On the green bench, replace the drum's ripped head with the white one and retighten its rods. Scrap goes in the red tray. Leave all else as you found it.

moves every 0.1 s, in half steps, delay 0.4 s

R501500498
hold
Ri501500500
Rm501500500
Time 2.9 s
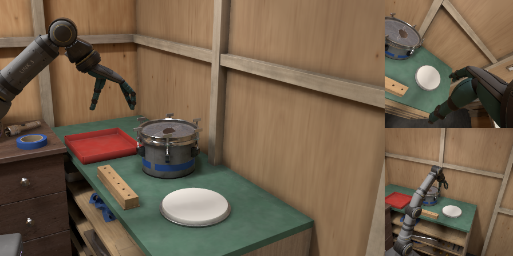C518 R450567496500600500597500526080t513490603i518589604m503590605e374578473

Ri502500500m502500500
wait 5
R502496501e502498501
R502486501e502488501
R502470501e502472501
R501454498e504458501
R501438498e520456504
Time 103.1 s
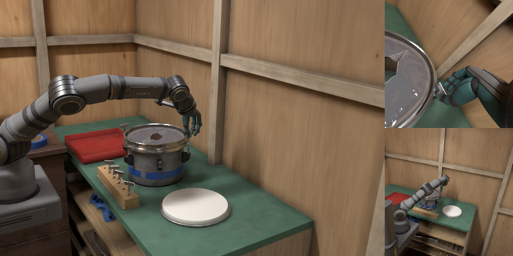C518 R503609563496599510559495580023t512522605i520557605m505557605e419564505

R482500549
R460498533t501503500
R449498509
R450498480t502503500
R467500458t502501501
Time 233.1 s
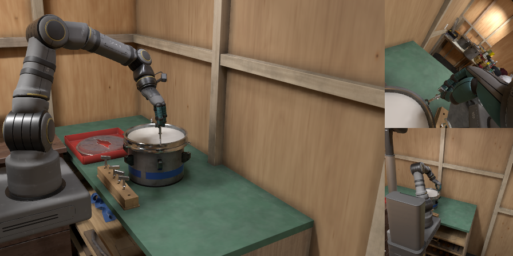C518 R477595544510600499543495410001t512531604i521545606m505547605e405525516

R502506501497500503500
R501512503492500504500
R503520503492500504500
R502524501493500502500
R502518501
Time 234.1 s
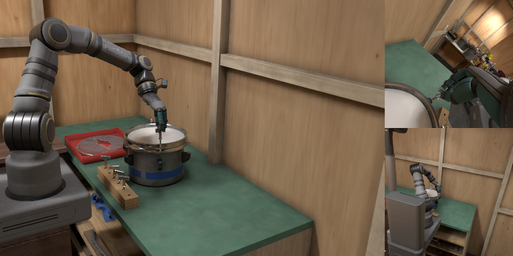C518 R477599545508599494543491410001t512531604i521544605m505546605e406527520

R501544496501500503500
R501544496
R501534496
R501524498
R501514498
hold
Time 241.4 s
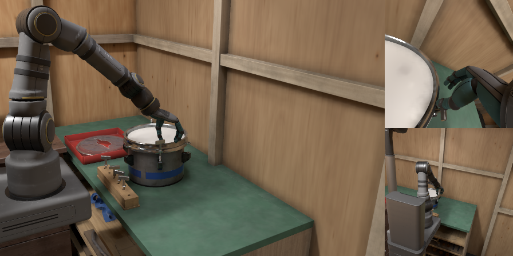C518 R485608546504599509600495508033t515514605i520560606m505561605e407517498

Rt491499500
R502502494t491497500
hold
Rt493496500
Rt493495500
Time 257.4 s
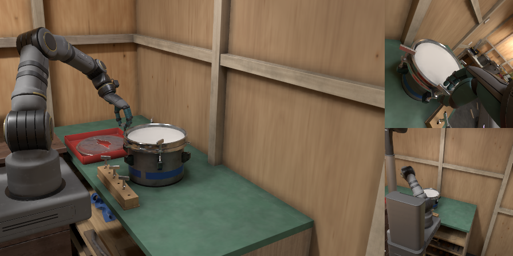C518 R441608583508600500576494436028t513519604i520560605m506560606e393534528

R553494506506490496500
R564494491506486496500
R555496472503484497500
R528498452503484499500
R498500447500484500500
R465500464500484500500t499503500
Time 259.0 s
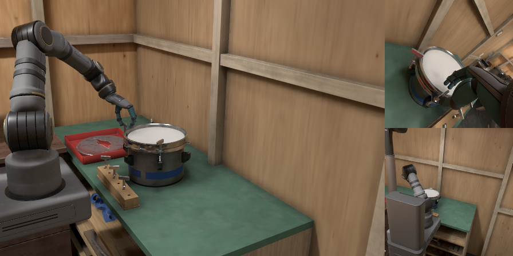C518 R446608584508599506590495457030t509518604i520560605m505561606e394530523

R454500473500484500500t498503500
R447500508500484500500t497501500
R459502537500482500500
R491500554500484500500
R522500555500484500500t499498500
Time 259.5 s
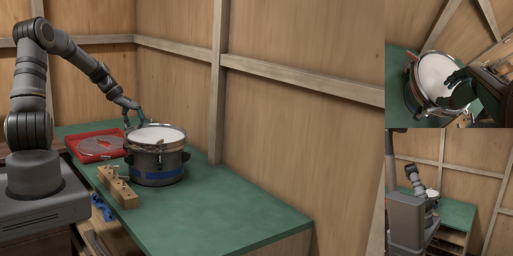C518 R450608578508599507594495468029t516519604i520560605m505561606e395524516

R546500532500484500500t500497500
R559500504502484501500t502498500
R549500472502484501500
R527500450502484501500t502503500
R492500447500484500500t501504500
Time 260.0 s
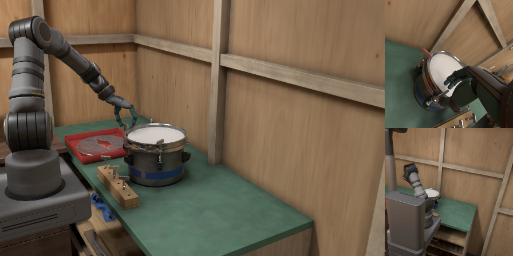C518 R445608585507599507597494478030t510518604i520560605m505561606e394527519

R462500461500482500500t498504500
R447500494500482500500
R450500526500484500500
R476500549500484500500t498498500
R504500558500484500500
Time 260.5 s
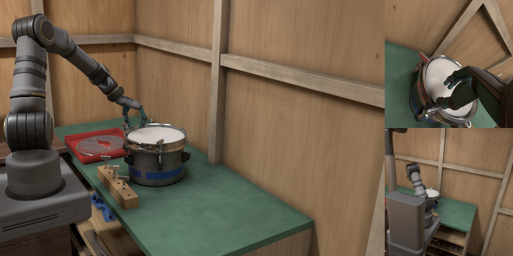C518 R451608580506599509599495489029t515519604i520560605m505561606e396522512

R536500543500484500500t500497501
R555500518500484500500t502498501
R556500484500484500500t503500500
R539500458500484500500
R505500447500484500500t501504499
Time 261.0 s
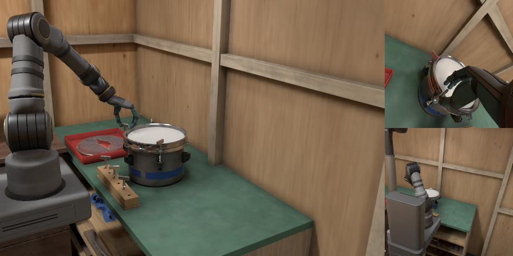C518 R445608586505599509600495501029t510518604i520560605m505561606e395524515

R474500452500484500500
R450500480500482500500t498501500
R446500510500482500500t497499500
R464500541499484502500
R490502556499484502500t499498500
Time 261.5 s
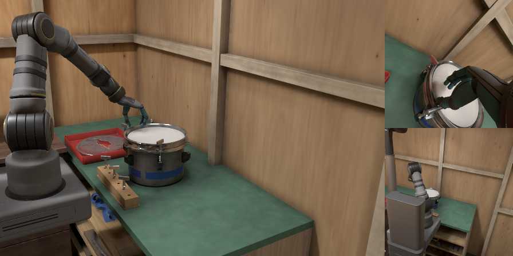C518 R451608582504599509599495512029t515519604i520560605m505561606e398521509

R523502552500484500500t500497500
R548500532500484500500
R551500500502484501500t502500500
R543498472502484501500t502502500
R526498466t501504500
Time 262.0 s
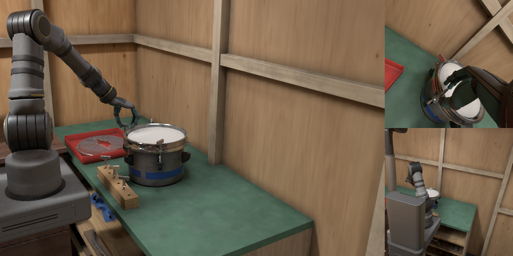C518 R444608586503600509597495524029t510518604i520560605m505561606e397521511

R515500473t498505500
Rt494506500
Rt491505500
Rt490505500
Rt489504499
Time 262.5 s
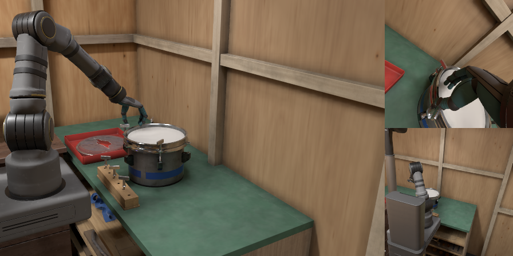C518 R451608586502599511594495533033t519515605i520560605m505561606e400521509

Rt487503499
Rt487502499
Rt487501499
Rt488499499
hold
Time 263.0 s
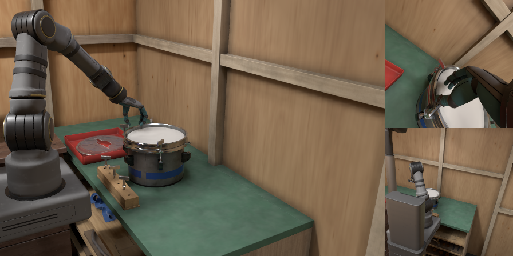C518 R451608586502599511594495534028t518520605i520560605m505561606e400521509

Rt490497499
Rt491496499
Rt492495499
R499496496t500497501i500498500m500497500
R496480505t505498501
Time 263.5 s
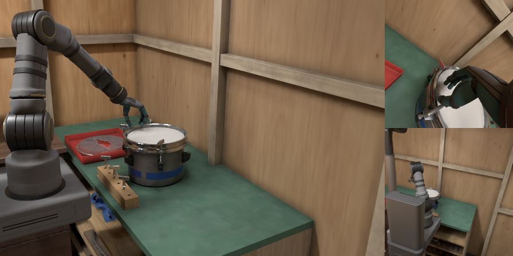C518 R451608585502599511594495533025t511522604i520560605m505561606e400521509

R487468506502492501500t507499501
R471468499502472501500t507498501
R456478488500452500500t505498501
R447492481498446499500t502500500
R449506482498452499500
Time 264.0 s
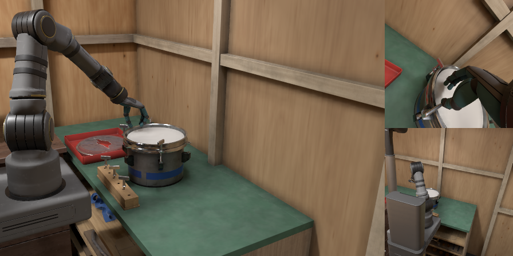C518 R452607585502599510594495534024t507522604i520559605m505558606e400520508

R466520489500470500500
R483528494t500505500i500496500m500496500
R494526498t500507498i499496499m500496498
R501520498499504502500t499500500i500499500m500498500
R503512499499518502500t500502500i500498500m500498500
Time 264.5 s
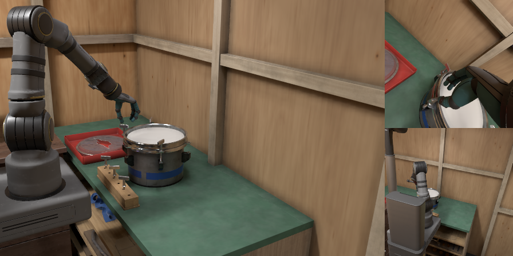C518 R443604583499599510581495559025t513520604i520558605m505558606e401517498

R503506499500534500500t502517495i499491498m500491497
R502502501500544500500t504532485i498484494m499484492
R502500501500548500500t504527487
R504498501500550500500t505520491i499494498m499486494
R506498502500550500500t505513495i500500501m499489496e477514532
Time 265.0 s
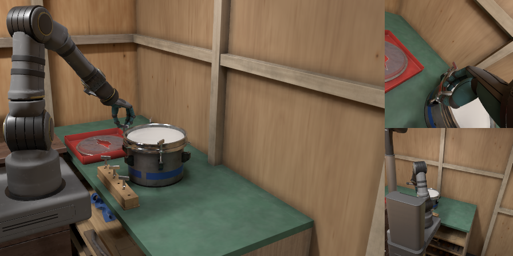C518 R441609583499599510581495558016t513525604i520554605m505554605e400518501

R506498502500552500500t505508498i500503502m499492498
R504498501500552500500t505504499i500505502m499494498
R504500501500552500500t505501500i501505502m500495498
R504500501500550500500t506500500i501504501m500495498
R504500499500550500500t506500500i501503500m499496498
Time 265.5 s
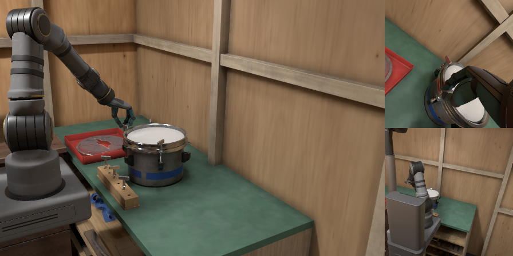C518 R441609583502599510595495530005t510531603i519544602m506553605e397520506

R503500499500550500500i500503501m499496499
R503500499500550500500t505500501m499497499
R503500499500544500500
R503502499500530500500t505500501i500501500m499497499
hold
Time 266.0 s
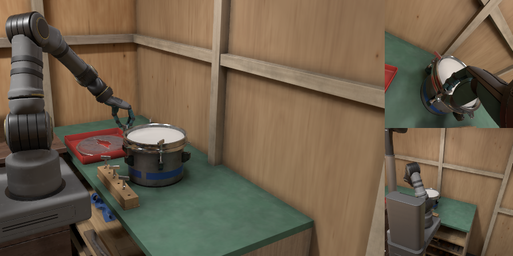C518 R442609583505599509600495495012t509527603i520550604m506554606e394523514

hold
Rt506501500m499497499
hold
R501500498500502500500
R501500498500512500500
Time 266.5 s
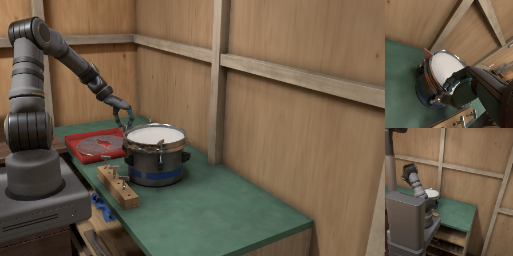C518 R442609583507599507596495473016t508525604i520553605m506554606e393526518

R503500499500526500500t505501500
R503500499500538500500m499499499
R503500499499544502500
R503500497499546502500
R503500497499548502500t506502500m499497499
R503500497500548500500t507504500i500499500m499496499
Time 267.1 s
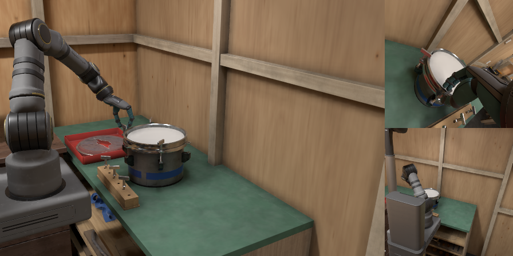C518 R442609584508599506593495463017t507525604i520553605m506555606e392528521

R503500497500548500500t507505500i500498500
R501500496500548500500
R501500496500546500500t507504500
R501500496500536500500t507503500i500501500m498497499
hold
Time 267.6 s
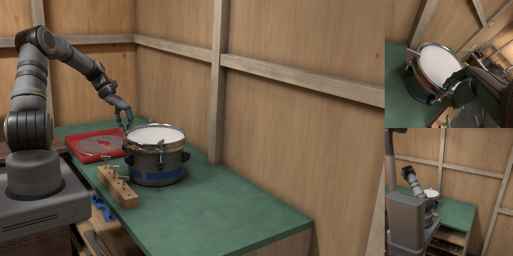C518 R442609584509599504577495436016t506525604i520552605m507555606e393534528

Rt508502500
hold
hold
R501500498500492500500t508502501i500501500m499498499
R501500498500480500500t508500501i500502500m499499499
